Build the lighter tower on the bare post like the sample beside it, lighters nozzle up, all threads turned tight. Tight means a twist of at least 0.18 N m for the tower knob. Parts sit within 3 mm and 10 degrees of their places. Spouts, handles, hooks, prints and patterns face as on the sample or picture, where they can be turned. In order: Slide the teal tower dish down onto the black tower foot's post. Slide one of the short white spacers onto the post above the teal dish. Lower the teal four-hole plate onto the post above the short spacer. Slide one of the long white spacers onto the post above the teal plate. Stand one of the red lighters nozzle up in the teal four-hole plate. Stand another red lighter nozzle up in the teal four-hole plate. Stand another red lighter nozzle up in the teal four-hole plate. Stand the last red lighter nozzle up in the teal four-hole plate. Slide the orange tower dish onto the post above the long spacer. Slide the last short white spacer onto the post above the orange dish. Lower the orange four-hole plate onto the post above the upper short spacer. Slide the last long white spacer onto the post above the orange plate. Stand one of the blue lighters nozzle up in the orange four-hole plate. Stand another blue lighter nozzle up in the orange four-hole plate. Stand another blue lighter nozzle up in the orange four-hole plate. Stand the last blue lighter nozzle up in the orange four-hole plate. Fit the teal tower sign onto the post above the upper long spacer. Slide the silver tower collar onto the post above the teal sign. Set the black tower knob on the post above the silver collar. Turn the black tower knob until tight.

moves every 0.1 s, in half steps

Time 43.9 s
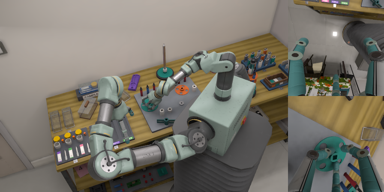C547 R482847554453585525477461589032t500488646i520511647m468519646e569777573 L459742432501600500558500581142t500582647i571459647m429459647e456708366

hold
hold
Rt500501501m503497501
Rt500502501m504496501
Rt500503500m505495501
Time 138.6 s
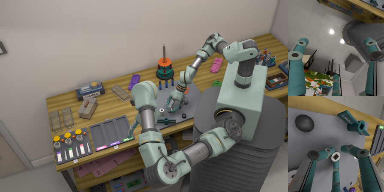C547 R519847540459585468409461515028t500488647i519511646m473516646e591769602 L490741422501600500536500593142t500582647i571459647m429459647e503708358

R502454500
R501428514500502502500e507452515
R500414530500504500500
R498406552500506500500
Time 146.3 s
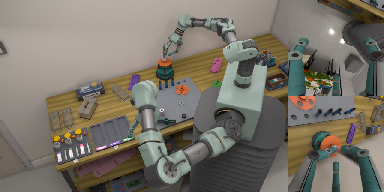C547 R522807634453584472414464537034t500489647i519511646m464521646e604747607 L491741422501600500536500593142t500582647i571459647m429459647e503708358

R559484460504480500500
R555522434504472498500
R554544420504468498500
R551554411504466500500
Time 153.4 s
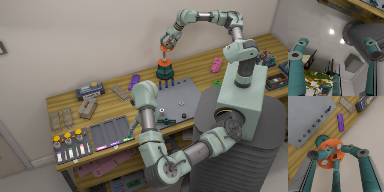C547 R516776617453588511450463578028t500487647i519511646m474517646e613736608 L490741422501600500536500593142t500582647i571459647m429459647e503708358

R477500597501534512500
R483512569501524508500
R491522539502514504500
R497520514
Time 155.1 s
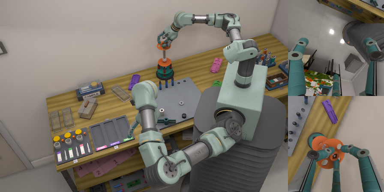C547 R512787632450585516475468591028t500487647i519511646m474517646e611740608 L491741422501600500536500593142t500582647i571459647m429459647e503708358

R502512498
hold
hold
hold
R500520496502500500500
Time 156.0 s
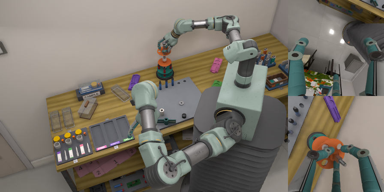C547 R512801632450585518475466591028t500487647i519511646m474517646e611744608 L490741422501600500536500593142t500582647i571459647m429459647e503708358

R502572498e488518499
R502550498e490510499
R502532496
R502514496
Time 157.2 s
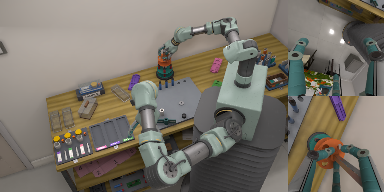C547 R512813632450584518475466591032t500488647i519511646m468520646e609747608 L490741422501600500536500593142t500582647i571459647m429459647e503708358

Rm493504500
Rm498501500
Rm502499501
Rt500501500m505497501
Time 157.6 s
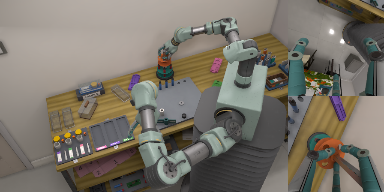C547 R512813632450584518475466590035t500489646i519511646m463523646e609747607 L490741422501600500536500593142t500582647i571459647m429459647e503708358

Rt500500501m507496501
Rt500500502m507495501
Rt500499502m502499500
Rm498501500
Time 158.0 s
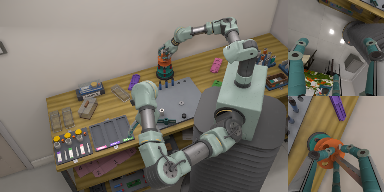C547 R512813632450584518475466590030t500488648i519511646m470519647e609747608 L491741422501600500536500593142t500582647i571459647m429459647e503708358

Rt500500499m496502499
Rt500500497m497502499
R502494498t500501496
R513476491
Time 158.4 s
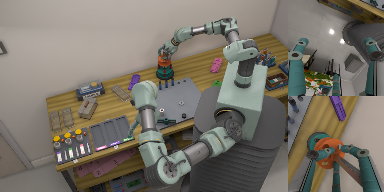C547 R512813632450584518475466591033t500487646i519511646m467521646e609747608 L490741422501600500536500593142t500582647i571459647m429459647e503708358

R525452484t500502498
R538428473t500501500m499500500
R537424463500496500500t500500502
R514454445500484496500m498500500
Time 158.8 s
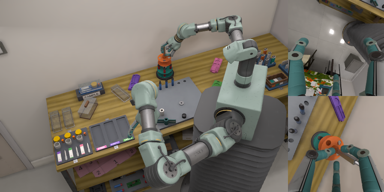C547 R517803628449584518475465590033t500489645i519511646m466521646e617743607 L491741422501600500536500593142t500582647i571459647m429459647e503708358

R481496428501470492500
R454530414501460490500m499500501
R443546406503458492500
R449550398502456494500
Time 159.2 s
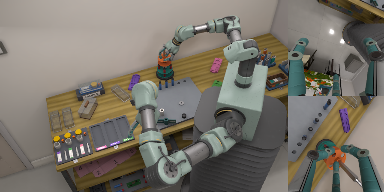C547 R512805614451587508454466582034t500489646i519511646m464521647e611744608 L490741422501600500536500593142t500582647i571459647m429459647e503708358

R462548393502456494500e442516500
R478540388502456496500
R490536383500456498500
R505532378500456498500
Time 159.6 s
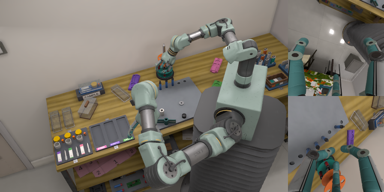C547 R506814593453588496433467566034t500489646i519511646m465521647e602747607 L491741422501600500536500593142t500582647i571459647m429459647e503708358

R513530379500456500500
R519528377500456502500
R521528377500458504500
R521526377500458504500
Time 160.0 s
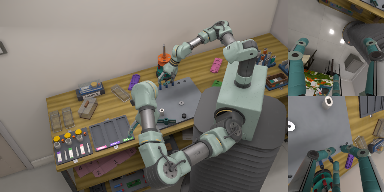C547 R509820571455588483417466545034t500489646i519511646m465521647e599751607 L490741422501600500536500593142t500582647i571459647m429459647e503708358

R521526377500458506500
R521526379498458506500
R520526385497460508500
R517522405498466506500e463524489
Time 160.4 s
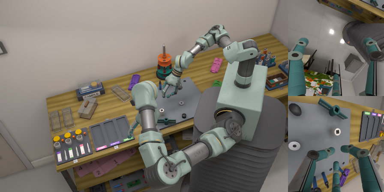C547 R513825549458586471410463522034t500489646i519511646m465521647e593757605 L490741422501600500536500593142t500582647i571459647m429459647e503708358

R513516431500476506500
R509506463500486504500
R505502482
hold
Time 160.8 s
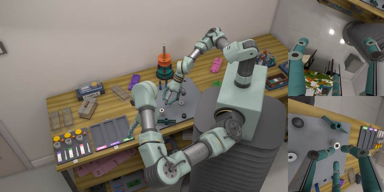C547 R514827539459585466409460512034t500489646i519511646m465521647e590759604 L490741422501600500536500593142t500582647i571459647m429459647e503708358

hold
hold
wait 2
R502498502
hold
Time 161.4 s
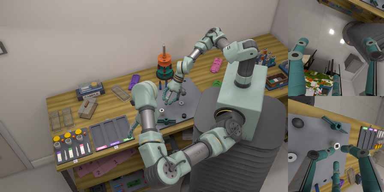C547 R514828539459585466409461512034t500489646i519511646m465521647e590760604 L490741422501600500536500593142t500582647i571459647m429459647e503708358

hold
hold
R493520491
R481542483500498500500
R472562474
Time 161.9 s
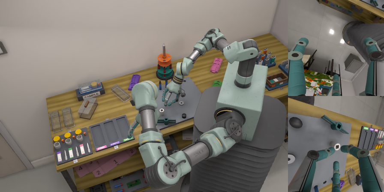C547 R513831538459585466409461512034t500489646i519511646m465521647e588762603 L491741422501600500536500593142t500582647i571459647m429459647e503708358

R470562474500496500500
R476552478
R481538485
R487526489
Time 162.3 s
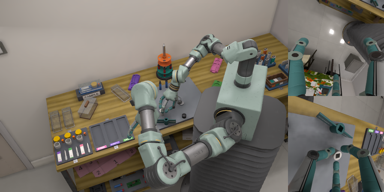C547 R508841534460585465408461510034t500489646i519511646m465521647e581769599 L490742422501600500536500593142t500582647i571459647m429459647e503708358

R490522493
R494514496
hold
hold
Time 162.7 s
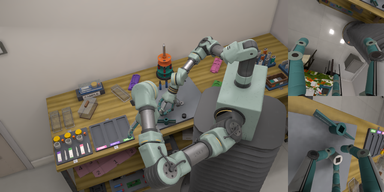C547 R506845533460585465409461510034t500489646i519511646m465521647e580771598 L490741422501600500536500593142t500582647i571459647m429459647e503708358

hold
Rm508495500
hold
hold
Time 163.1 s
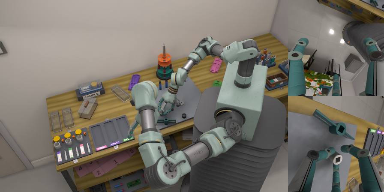C547 R506845533460585465409461510029t500488646i519511646m470518647e580771598 L490741422501600500536500593142t500582647i571459647m429459647e503708358

hold
Rt500500501m504497499
Rm505495499
Rm506494498
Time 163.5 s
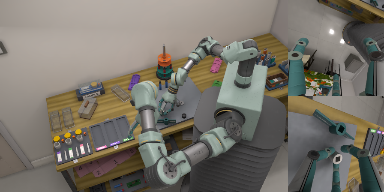C547 R506844533460585465409461510029t500488647i519511646m472516647e580771598 L490741422501600500536500593142t500582647i571459647m429459647e503708358

Rm506494497
Rt500502499
Rt500503498
hold
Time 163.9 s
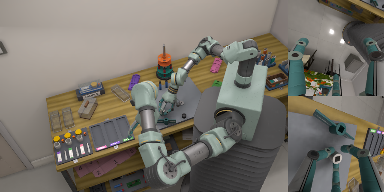C547 R506844533460585465409461510028t500487647i519511646m473515646e580771598 L490741422501600500536500593142t500582647i571459647m429459647e503708358

hold
hold
R502474498
R502452502
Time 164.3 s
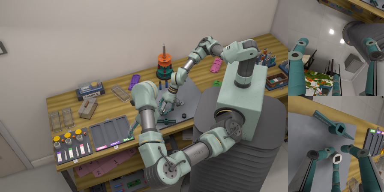C547 R506844533460585465408461510028t500487647i519511646m473515646e580771598 L490742422501600500536500593142t500582647i571459647m429459647e503708358

R503430518502506498500
R505424538502514496500
R505422567503526492500
R507424591503534490500
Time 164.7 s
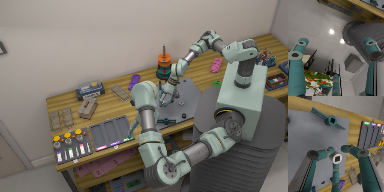C547 R506829542459586471409463519028t500487647i519511646m473515646e583762601 L490741422501600500536500593142t500582647i571459647m429459647e503708358

R508426605503540490500
R510426609503542492500
R508426609504542494500
R508426609504542494500
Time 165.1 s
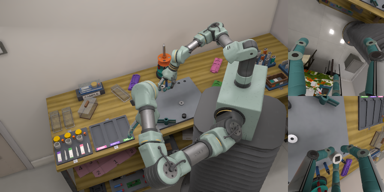C547 R507816562457589484415467542028t500487647i519511646m473515646e592752606 L491741422501600500536500593142t500582647i571459647m429459647e503708358

R508428609504542496500
R508428609502542496500
R510430611502542498500
R508428609504542500500
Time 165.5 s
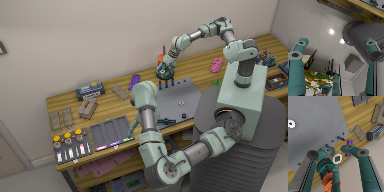C547 R509804583456590496429468562028t500487647i519511646m473515646e600745607 L490741422501600500536500593142t500582647i571459647m429459647e503708358

R510428609504542502500
R508428609504542502500e522468502 Le498500504
R510428611504542504500
R508428609504540506500
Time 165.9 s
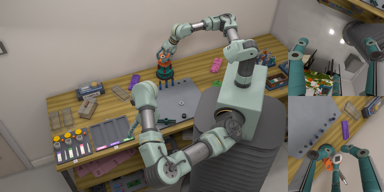C547 R510791603455589510448465578028t500487647i519511646m473515646e605739608 L491741422501600500536500593142t500582647i571459647m429459647e503708358

R510428609504540506500
R510428607503540508500
R511432603503540510500
R509440595503536510500
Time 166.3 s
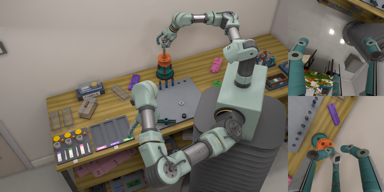C547 R511779624455586522471462588028t500487647i519511646m473515646e608736608 L490741422501600500536500593142t500582647i571459647m429459647e503708358

R507466573501528508500
R505494546502518504500
R505510520502508502500
hold
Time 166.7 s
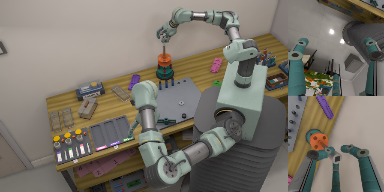C547 R512777632455585528482461590028t500487647i519511646m473515646e608736608 L490741422501600500536500593142t500582647i571459647m429459647e503708358

hold
hold
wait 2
R500496496
hold
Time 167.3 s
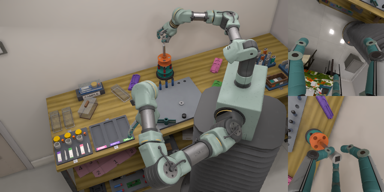C547 R512777632455585528482461590028t500487647i519511646m473515646e608736608 L491741422501600500536500593142t500582647i571459647m429459647e503708358

hold
R502496496
hold
hold
hold
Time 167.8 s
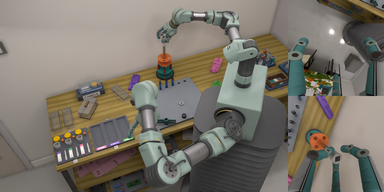C547 R512777632455585528482461590028t500487647i519511646m473515646e608736608 L491741422501600500536500593142t500582647i571459647m429459647e503708358

R502504500492500505500
R500512502483498509500
R502518502483498507500
R502520500
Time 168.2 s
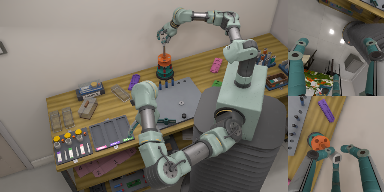C547 R511780632452585521482467593028t500487647i519511646m473515646e609737608 L491741422501600500536500593142t500582647i571459647m429459647e503708358

R502520498
R502522498
R502522496
R502520496
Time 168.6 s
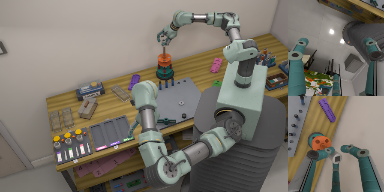C547 R512784632452585520482468593028t500487647i519511646m473515646e610738608 L490741422501600500536500593142t500582647i571459647m429459647e503708358

hold
R502504498
hold
hold
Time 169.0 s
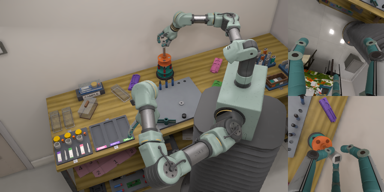C547 R512786632452585520482468593028t500487647i519511646m473515646e610739608 L491741422501600500536500593142t500582647i571459647m429459647e503708358

R500496498
R500500498
R500516498
R502536498
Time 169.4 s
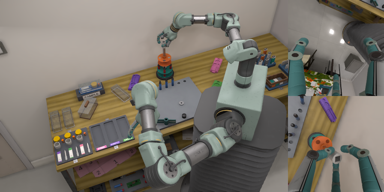C547 R511788632452585520482468593028t500487647i519511646m473515646e610739608 L491741422501600500536500593142t500582647i571459647m429459647e503708358

R502560498
R502574498
R502570496
R502556496
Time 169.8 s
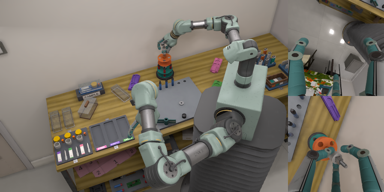C547 R511801632452585520482468593028t500487647i519511646m473515646e609743608 L490741422501600500536500593142t500582647i571459647m429459647e503708358

R502538498
R502524498
R502512498
hold
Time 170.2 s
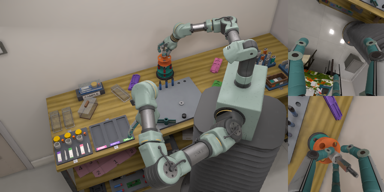C547 R512806632452585520482468593028t500487647i519511646m473515646e609745608 L491741422501600500536500593142t500582647i571459647m429459647e503708358

hold
hold
Rt500502499m491505500
Rt500503499m489506500
Rt500504499m489506500
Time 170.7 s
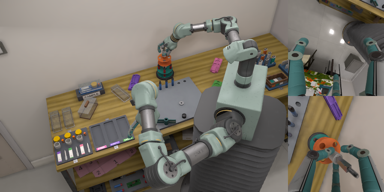C547 R511806632452585520482468593032t500488647i519511646m467519646e609745608 L491741422501600500536500593142t500582647i571459647m429459647e503708358

Rt500504499
R502496498m500501500
Rt500502499m502499500
Rt500501499m503498500
Rt500499499
Rt500498499
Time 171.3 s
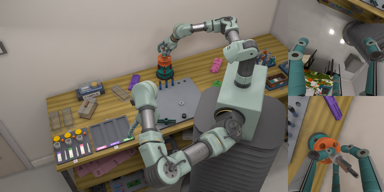C547 R511806632452585520482468593034t500489646i519511646m464520646e609745608 L490741422501600500536500593142t500582647i571459647m429459647e503708358

Rt500498499
Rt500499500
Rt500500501
hold
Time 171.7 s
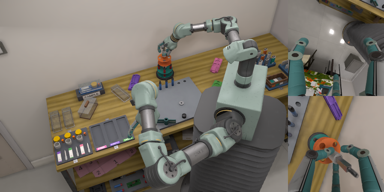C547 R512806632452585520482468593035t500487646i519511646m464520646e609745608 L491741422501600500536500593142t500582647i571459647m429459647e503708358

Rt500501501
R504492496t500501500
R511476491
R521456483t500501499
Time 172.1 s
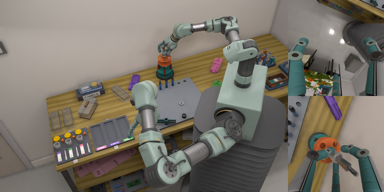C547 R512805632452585520482468593034t500488647i519511646m464520646e610744608 L490741422501600500536500593142t500582647i571459647m429459647e503708358

R534434478t500501500
R542424477
R539432481
R529450486m500500501
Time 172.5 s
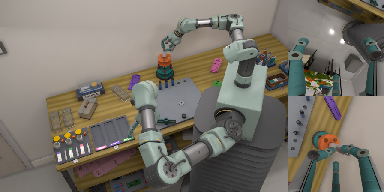C547 R519793628452585521482467593034t500489647i519511646m464520646e617741607 L491741422501600500536500593142t500582647i571459647m429459647e503708358

R515472493
hold
hold
hold
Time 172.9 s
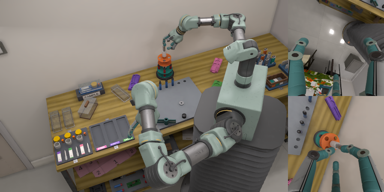C547 R520790628452585520482468593034t500489647i519511646m464520647e619740607 L490741422501600500536500593142t500582647i571459647m429459647e503708358

hold
R503516480497502492500t500490500i499499501m505498500
R507540464491504483500m511494500e472498504 Le498500504
R508566444484506473500m511494500
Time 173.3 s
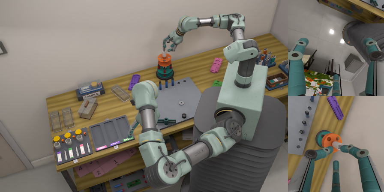C547 R521793625456588519481471594035t500481647i519511647m468518647e617740607 L491741422501600500536500593142t500582647i571459647m429459647e503708358

R509578436482506467500m511494500
R509588428481508463500t500501499i498499499m502499499
R509590428481508461500t500505498i493496497m504498498
R511588429481508463500t500501500i500500499m503498500
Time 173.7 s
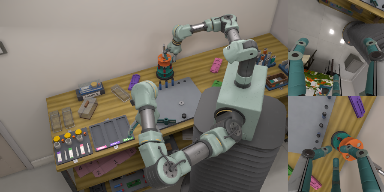C547 R523809613477597510481486597027t500481646i516509646m477513646e606742608 L490741422501600500536500593142t500582647i571459647m429459647e503708358

R511586433483508463500t500502499i497498498m506497498
R510572443486506469500t500505498i494497497m509495497
R507552456490506477500t500498501i503502502m502499501
R506528476
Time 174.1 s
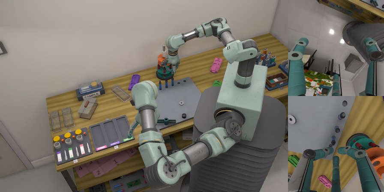C547 R525823602498600501484499599017t500484645i512507644m484509645e595746607 L490741422501600500536500593142t500582647i571459647m429459647e503708358

R503510488498502496500t500495502m498501502
Ri502501500
hold
hold
